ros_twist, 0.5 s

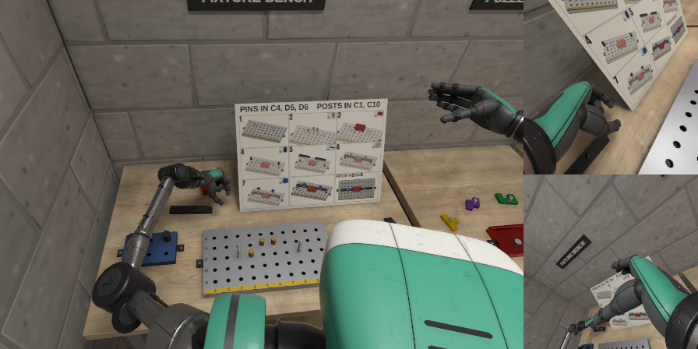R 522 -196 505, 12 98 -17, 99 -12 4, 96, tips 15 -12 123, 21 106 124, 4 106 125, -13 107 122, -28 104 102. L 576 306 74, -10 -37 -93, -93 37 -5, 15, tips 15 -26 125, 15 -68 125, 6 -43 74, -10 -41 66, -22 -39 60. Base. Camera -111 177 888, 70 1 -71, 5 -100 4

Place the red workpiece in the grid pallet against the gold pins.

right_twist: {linear: {x: 0.000, y: 0.000, z: 0.000}, angular: {x: 0.00, y: 0.00, z: 0.00}}
right_gripper: {position: 0.096}
right_thumb: {thumb_x: 0.000, thumb_y: 0.000, thumb_z: 0.000}
right_index: {index_x: 0.000, index_y: 0.000, index_z: 0.000}
right_middle: {middle_x: 0.000, middle_y: 0.000, middle_z: 0.000}
right_ring: {ring_x: 0.000, ring_y: 0.000, ring_z: 0.000}
right_little: {little_x: 0.000, little_y: 0.000, little_z: 0.000}
left_twist: {linear: {x: 0.153, y: 0.090, z: 0.004}, angular: {x: -0.08, y: 0.10, z: 1.33}}
left_gripper: {position: 0.015}
left_thumb: {thumb_x: 0.000, thumb_y: 0.000, thumb_z: 0.000}
left_index: {index_x: 0.000, index_y: 0.000, index_z: 0.000}
left_middle: {middle_x: 0.000, middle_y: 0.000, middle_z: 0.000}
left_ring: {ring_x: 0.000, ring_y: 0.000, ring_z: 0.000}
left_little: {little_x: 0.000, little_y: 0.000, little_z: 0.000}
cmd_vel: {linear: {x: 0.000, y: 0.000}, angular: {z: 0.000}}
